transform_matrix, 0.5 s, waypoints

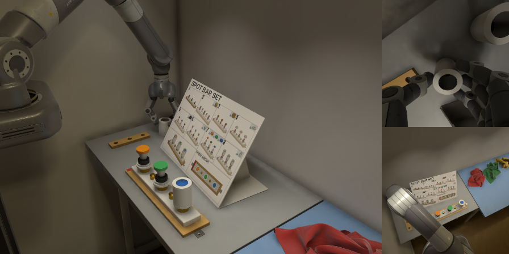R 594 250 65, 0 0 -100, 87 -48 0, 48, tips 0 -33 175, 30 26 176, 0 38 178, -30 27 176. Camera 76 -922 664, 43 78 -45, 87 -49 -2
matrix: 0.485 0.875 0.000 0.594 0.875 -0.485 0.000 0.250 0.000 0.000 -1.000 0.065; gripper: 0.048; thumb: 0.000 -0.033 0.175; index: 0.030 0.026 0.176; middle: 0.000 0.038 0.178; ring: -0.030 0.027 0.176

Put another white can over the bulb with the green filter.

matrix: 0.485 0.875 0.000 0.594 0.875 -0.485 0.000 0.250 0.000 0.000 -1.000 0.110; gripper: 0.033; thumb: 0.000 -0.020 0.172; index: 0.030 0.025 0.176; middle: 0.000 0.020 0.175; ring: -0.030 0.024 0.176
